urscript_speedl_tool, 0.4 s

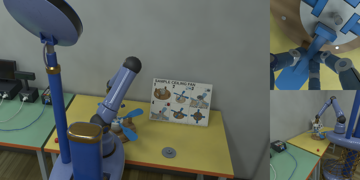R -131 1101 1406, -10 99 14, -80 0 -60, 7, tips 0 -23 146, 5 2 147, -5 2 147. Base. Camera 1210, 2 54 84, 100 -4 0

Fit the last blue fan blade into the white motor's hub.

speedl(in_tool([0.002, 0.001, 0.016, 0.00, 0.00, 0.00]), a=5)
rq_move(230)
set_thumb([0.000, 0.000, 0.000])
set_index([0.000, 0.000, 0.000])
set_middle([0.000, 0.000, 0.000])
set_base([0.000, 0.000, 0.000])
